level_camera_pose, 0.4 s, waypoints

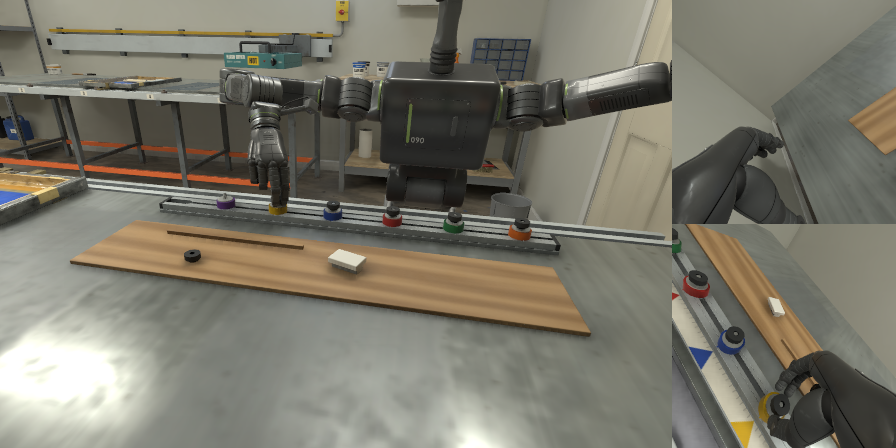R -115 290 753, 0 100 -1, 23 -1 -97, 30, tips 15 24 124, 24 70 125, 6 69 125, -10 40 66, -21 39 59. L 562 4 581, 0 100 0, 20 0 98, 96, tips 15 12 123, 21 -106 124, 4 -106 125, -13 -107 122, -28 -104 102. Base. Camera 337, 1 42 91, 100 -2 0
R471573438500600499523499403030t500500500i500500500m500500500r500500500l500500500 L641501395500600500520500598096t500500500i500500500m500500500r500500500l500500500 B500500500

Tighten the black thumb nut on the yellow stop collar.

R471573438500600500519500402020t500503500i500493500m500494500
